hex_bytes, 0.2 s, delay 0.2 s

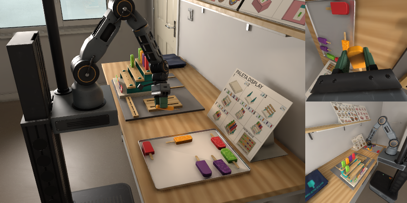R 34 635 1211, 4 88 -47, -46 43 78, 39. Base. Camera 775, -1 45 89, 100 1 0

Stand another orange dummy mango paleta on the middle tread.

76F93A6929447644DBFFF800800800
